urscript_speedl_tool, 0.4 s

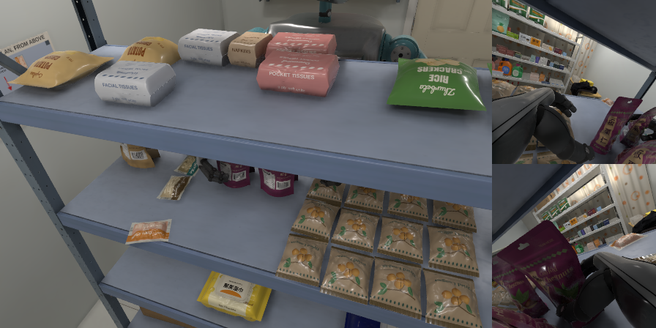R -98 629 800, 86 34 -37, -40 0 -92, 52, tips 15 13 125, 21 81 125, 4 80 125. L 173 576 715, -82 47 32, 36 0 93, 69, tips 15 -5 124, 21 -89 125, 4 -89 125. Base. Camera 1814, -5 61 79, 100 8 0

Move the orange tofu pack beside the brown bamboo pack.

speedl(in_tool([-0.003, 0.001, -0.012, 0.00, 0.00, 0.00]), a=5) # right
rq_move(107) # right
set_thumb([0.000, 0.000, 0.000]) # right
set_index([0.000, 0.000, 0.000]) # right
set_middle([0.000, 0.000, 0.000]) # right
speedl(in_tool([-0.001, 0.020, -0.054, 0.00, 0.00, 0.00]), a=5) # left
rq_move(69) # left
set_thumb([0.000, 0.000, 0.000]) # left
set_index([0.000, 0.000, 0.000]) # left
set_middle([0.000, 0.000, 0.000]) # left
set_base([0.000, 0.000, 0.000])
